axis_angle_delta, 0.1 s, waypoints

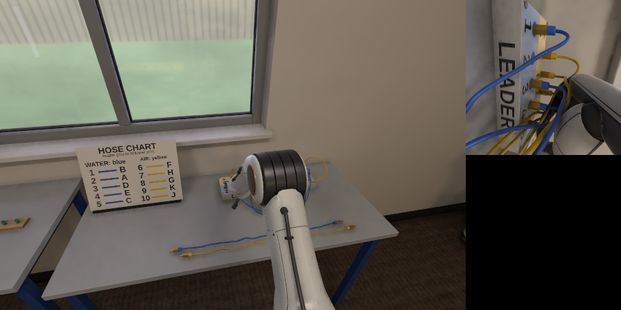R 824 -147 68, 29 -79 -55, 95 32 3, 0, tips 24 53 156, 26 78 159, 9 63 89, -14 61 79, -32 59 72. Base. Camera 30 140 774, 82 -15 -56, -18 -98 0

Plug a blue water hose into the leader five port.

position: 0.0 0.0 0.1; rotation: -0.86 0.51 0.00 0.3; gripper: 0.1; thumb: 0.1 -0.3 -0.2; index: 0.0 0.5 -0.3; middle: 0.0 -0.1 1.3; ring: 0.0 -0.4 1.0; little: 0.1 -0.2 0.8
base: 0.0 0.0 0.0
